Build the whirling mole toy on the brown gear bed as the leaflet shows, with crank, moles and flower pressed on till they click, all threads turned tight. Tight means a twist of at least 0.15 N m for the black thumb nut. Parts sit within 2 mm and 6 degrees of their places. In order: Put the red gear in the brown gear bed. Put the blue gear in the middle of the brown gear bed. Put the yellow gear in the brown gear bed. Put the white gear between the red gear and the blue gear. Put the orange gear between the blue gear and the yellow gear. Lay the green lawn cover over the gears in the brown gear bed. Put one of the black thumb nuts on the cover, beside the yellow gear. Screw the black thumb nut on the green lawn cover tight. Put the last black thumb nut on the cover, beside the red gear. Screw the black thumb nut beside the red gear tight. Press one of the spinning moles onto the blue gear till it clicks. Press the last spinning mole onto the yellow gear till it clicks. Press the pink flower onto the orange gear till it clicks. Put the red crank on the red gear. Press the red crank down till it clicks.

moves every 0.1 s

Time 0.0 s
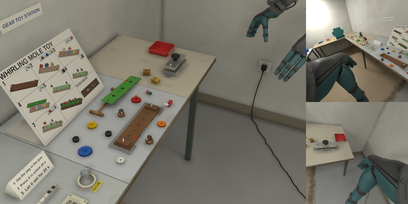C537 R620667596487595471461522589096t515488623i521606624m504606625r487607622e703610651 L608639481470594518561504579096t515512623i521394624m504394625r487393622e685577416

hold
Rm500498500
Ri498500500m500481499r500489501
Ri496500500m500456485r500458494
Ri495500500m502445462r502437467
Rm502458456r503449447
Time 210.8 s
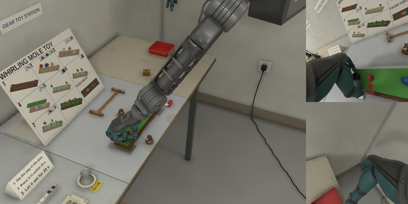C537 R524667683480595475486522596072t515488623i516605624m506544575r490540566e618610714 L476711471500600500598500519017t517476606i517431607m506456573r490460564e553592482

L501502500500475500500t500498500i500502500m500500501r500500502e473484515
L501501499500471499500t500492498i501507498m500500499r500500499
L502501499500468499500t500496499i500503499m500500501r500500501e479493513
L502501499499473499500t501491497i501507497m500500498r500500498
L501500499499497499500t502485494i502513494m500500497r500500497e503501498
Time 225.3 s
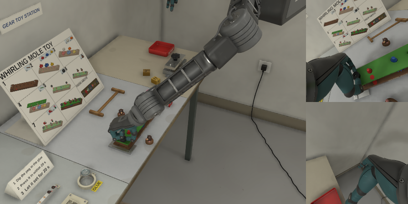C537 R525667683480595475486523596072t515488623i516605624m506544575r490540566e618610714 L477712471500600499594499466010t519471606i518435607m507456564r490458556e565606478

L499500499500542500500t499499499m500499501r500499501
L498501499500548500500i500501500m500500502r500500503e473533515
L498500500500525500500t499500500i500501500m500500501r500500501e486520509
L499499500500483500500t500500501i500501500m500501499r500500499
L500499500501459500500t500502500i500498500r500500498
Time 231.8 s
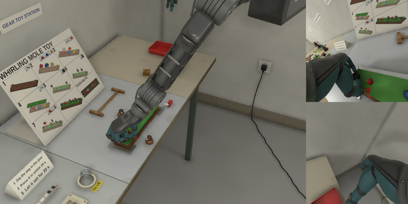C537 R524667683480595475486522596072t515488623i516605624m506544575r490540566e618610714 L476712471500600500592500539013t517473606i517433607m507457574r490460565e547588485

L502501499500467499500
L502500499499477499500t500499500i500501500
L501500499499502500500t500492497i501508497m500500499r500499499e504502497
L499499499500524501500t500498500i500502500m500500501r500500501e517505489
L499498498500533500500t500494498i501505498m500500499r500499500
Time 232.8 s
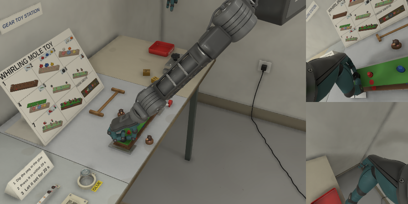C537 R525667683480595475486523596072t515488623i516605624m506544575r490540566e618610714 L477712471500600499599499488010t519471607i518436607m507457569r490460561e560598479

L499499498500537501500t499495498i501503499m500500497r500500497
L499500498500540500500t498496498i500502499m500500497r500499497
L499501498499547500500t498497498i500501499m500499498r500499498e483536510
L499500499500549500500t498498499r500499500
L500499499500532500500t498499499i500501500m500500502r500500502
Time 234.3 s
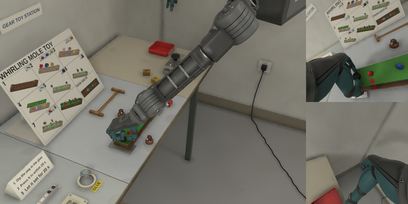C537 R524667683480595475486522596072t515488623i516605624m506544575r490540566e618610714 L477712471500600500600500495016t518474607i517431608m507456568r490459560e562600479

L500500500500472500500m500500504r500501504
L501501501500474500500m500500505r500501504
L501502500500473500500t500498500i500501500m500500504r500501503
L501502499500469499500t500496499i500504499m500500501r500500501e472484516
L501501499500466499500t500499500i500501500m500500501r500500501
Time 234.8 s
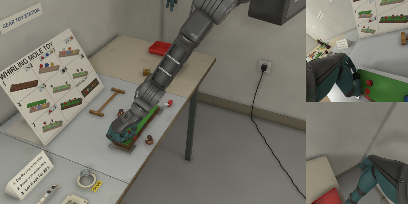C537 R524667683480595475486522596072t515488623i516605624m506544575r490540566e618610714 L476711471500600500589500546013t517473606i517433607m507456573r490460565e547588486

L502501499500469499500t500501500
L501500499499492500500t500495498i500504498m499500500r500499500
L500499499499517500500t501486495i502513494m500500497r500500497
L499498499500530500500t502479490i504520489r500500497
L499499499500532500500t502482492i503516492m500500497r500500497
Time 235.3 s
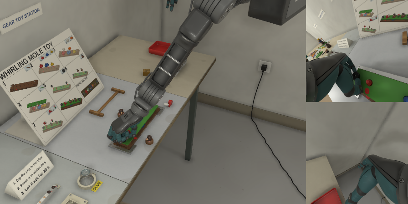C537 R525667683480595475486522596072t515488623i516605624m506544575r490540566e618610714 L476711471500600499593500536010t518471606i518435607m507456571r490460563e546587486

L499498499500529500500t501483493i503515493m500500497r500500497
L499498498500527501500t501485494i503513494m500500497
L498499498500526501500t500489495i502511495m500500497r500500497
Re500501500 L498499498499527501500t500492496i501507496m500500497r500499497e532533489
L498499498499531500500t500494497i500505497m500500497
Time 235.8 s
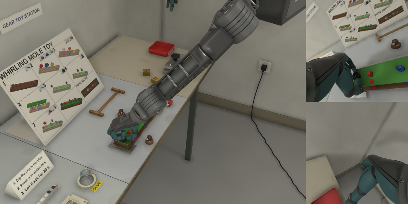C537 R525667683480595475486523596072t515488623i516605624m506544575r490540566e618610714 L477712471500600499599500487010t519471607i518436608m506456566r490459558e561599479

L499499498500535500500t499496498i500503498m500500497r500499498
L499499498500538500500t499497498i500501499m500499498r500499498
L499500499500544500500t498498499i500501499m500499500r500499500e486536510
L499500499500545500500t498499499m500500501r500500501
L499500500500513500500t499500500i500501500e494512505
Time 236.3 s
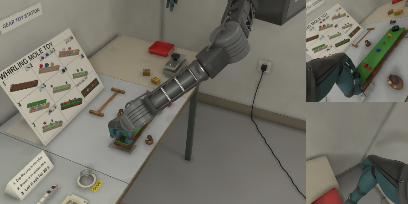C537 R524667683480595475486522596072t515488623i516605624m506544575r490540566e618610714 L477712472501600500568499426011t519471606i518435607m506456565r490458558e560617482

L499499499500474500500t500501500i500499500m500501500r500501500
L500499500500457500500t500503500i500497500
L500499500500459501500t500504501i499497500
L499499500501463501500t500503500
L500500500501468500500i500499500m500500501r500500501
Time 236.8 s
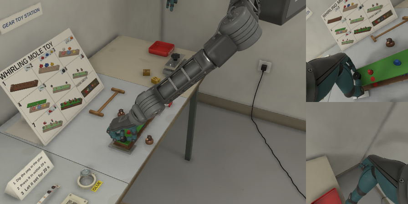C537 R524667683480595475486522596072t515488623i516605624m506544575r490540566e618610714 L477712471500600500599500486016t519475607i517432607m506456565r490459557e565605478

L500500501500473500500t499501499i500499500m500500505r500501504
L500500501500476500500t499500500m500500506r500501506
L501501500500477500500t499500500m500500506r500501506
L502502500500477500500t499498500i500501500m500500505r500500505e470481515
L501502500500474500500t499497499i500503499r500500502e475487514
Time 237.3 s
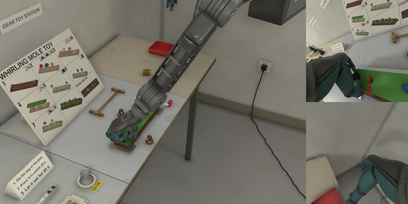C537 R524667683480595475486522596072t515488623i516605624m506544575r490540566e618610714 L476711471499600500595501530015t517475606i517432607m506457573r490460565e549589484

L501501499500470499500t500499500i500501500r500500502
L501500499500467499500t500496499i500504499r500499500
L502500499500479499500t500498501i500502501r500500501e491497506
L501500499500505500500t500493498i501507498m500500499r500500499e507503495
L500499498500526500500t502485494i503514493m500500497r500500497e517505489
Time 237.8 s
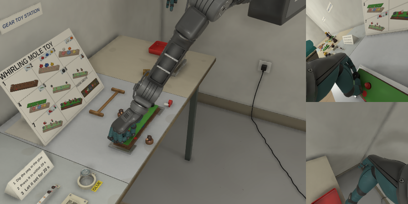C537 R524667683480595475486522596072t515488623i516605624m506544575r490540566e618610714 L476711471500600500586500551010t517471606i518436607m506457573r490460566e543586488

L500499498500533500500t502484493i503514492
L499499499499532500500i502514493m500500497r500500497
L498498499500530501500t500488495i501512495m500500497r500500497
L498498499500529501500t500491496i502509496m500500497
L498499498500529500500t499494497i501506497m500500497r500500497
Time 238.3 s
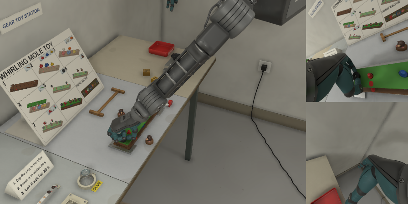C537 R525667683480595475486523596072t515488623i516605624m506544575r490540566e618610714 L477712471500600500600500498010t518471607i518436608m507456568r490460561e558596480

L498499498499533500500t499495498i501504498m500500497r500499497
L499499498499537501500t499497498i500503498m500500497
L499499499500541501500t498498499i500501499e505538504
L499500499500548500500t498499499m500499500r500499500
L499500499500541500500t499499499m500500501e475529513
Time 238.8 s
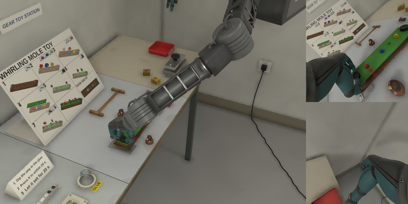C537 R525667683480595475486522596072t515488623i516605624m506544575r490540566e618610714 L477712471500600499573500432010t518471606i517435608m507456565r490458558e562614481

L499499500500502500500t501500500i500501500r500500501
L500500500500466499500t500501500i500499500r500501500
L501499500501455500500t499504500i499496500
L500499500501459501500t500504501m500500499
L500499501500463500500t500503500
